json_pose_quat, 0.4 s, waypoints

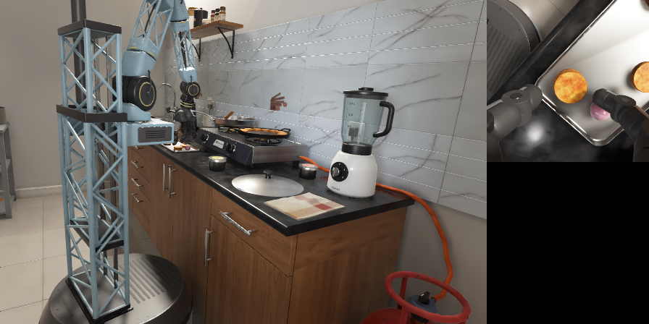R 400 208 883, -10 18 -98, 86 51 1, 57, tips 0 -41 176, 30 122 160, 0 39 178, -30 125 157. Base. Camera -464 -1168 1157, 68 69 -23, 72 -69 7
{"arm": {"position": [0.400, 0.208, 0.883], "rotation": [0.089, -0.494, -0.863, -0.055], "gripper": 0.057, "thumb": [0.000, -0.041, 0.176], "index": [0.030, 0.122, 0.160], "middle": [0.000, 0.039, 0.178], "ring": [-0.030, 0.125, 0.157]}, "base": [0.000, 0.000, 0.000]}

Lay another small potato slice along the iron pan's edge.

{"arm": {"position": [0.404, 0.216, 0.857], "rotation": [0.086, -0.491, -0.865, -0.055], "index": [0.030, 0.126, 0.156], "ring": [-0.030, 0.124, 0.157]}}
